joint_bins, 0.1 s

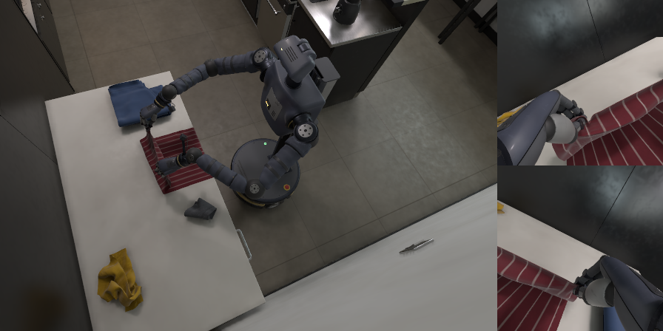R joints 48 36 -42 85 39 -53 37, 701 -204 900, 25 26 -93, 97 1 26, 0, tips 17 48 124, 22 56 127, 5 46 124, -12 47 122, -28 49 110. L joints 67 24 -74 82 29 -54 71, 700 37 898, 24 -26 -93, -97 -1 -25, 0, tips 16 -53 119, 21 -62 127, 3 -55 123, -12 -52 121, -28 -54 110. Torso joints 660. Base. Camera 682 687 2252, -26 -34 -90, -91 39 11

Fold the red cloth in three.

118 132 130 137 119 134 134 0 128 128 128 128 128 128 128 128 128 128 128 128 128 128 128 121 131 128 137 114 127 136 0 128 128 128 128 128 128 128 128 128 128 128 128 128 128 128 128 128 128 128
